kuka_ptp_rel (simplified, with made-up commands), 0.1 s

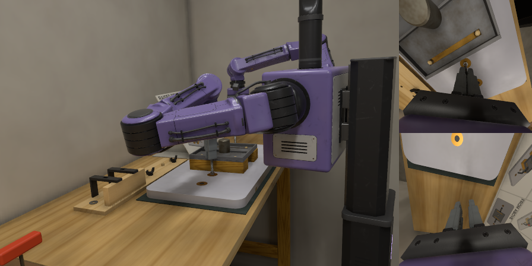R joints 163 55 14 106 -32 -90 107, 460 -380 145, 0 1 -100, 85 52 0, 18. L joints 80 41 106 132 -45 -128 -166, 333 88 92, 0 0 -100, -85 53 0, 6. Torso joints 704. Base. Camera -186 945 363, 54 -82 -20, -84 -54 -6

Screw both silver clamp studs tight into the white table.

R: PTP_REL {A1 0.08, A2 0.02, A3 -0.03, A4 0.06, A5 -0.01, A6 -0.01, A7 0.03}
L: PTP_REL {A1 0.08, A2 0.00, A3 -0.05, A4 0.03, A5 0.01, A6 0.03, A7 0.17}
L: GRIP(16.3)
